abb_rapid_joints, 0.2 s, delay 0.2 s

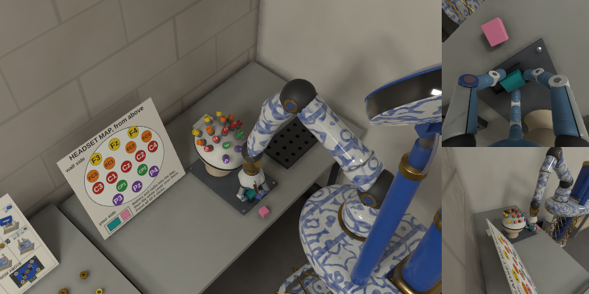R joints -15 49 5 116 -17 16 -1, 434 126 774, 0 -2 -100, 81 58 -1, 37, tips 0 -28 146, 21 12 145, -23 14 145. Torso joints 576. Base. Camera -300 816 2331, 49 -37 -79, -61 -79 -1
MoveAbsJ [-14.8,49.4,5.1,115.8,-17.4,16.1,-0.8], vmax, fine, tool0;
g_MoveTo 36.7;
Set_thumb [0.0,-27.6,145.7];
Set_index [21.4,12.4,145.0];
Set_middle [-22.7,14.0,145.4];
Set_torso [576.1];
Set_base [0.0,0.0,0.0];

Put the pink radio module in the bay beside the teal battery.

MoveAbsJ [-13.9,46.1,6.3,117.8,-18.4,17.7,-3.0], vmax, fine, tool0;
g_MoveTo 48.7;
Set_thumb [0.0,-31.8,146.7];
Set_index [28.7,16.1,146.0];
Set_middle [-27.9,16.3,146.7];
